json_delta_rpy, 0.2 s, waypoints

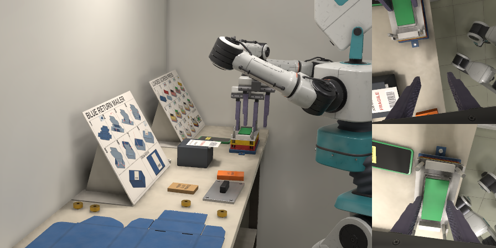R 502 50 82, -12 16 -98, -82 -58 0, 54. L 350 171 148, 0 0 -100, -82 -58 0, 59. Base. Camera -861 1591 561, 73 -65 -22, -66 -75 1

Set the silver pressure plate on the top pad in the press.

{"right": {"position": {"x": -6.5, "y": -13.9, "z": 32.0}, "rotation": {"roll": -0.8, "pitch": -0.5, "yaw": 0.0}}, "left": {"position": {"x": -1.5, "y": 42.8, "z": -9.1}, "rotation": {"roll": -1.1, "pitch": -0.6, "yaw": -0.4}, "grip": 0.24}}
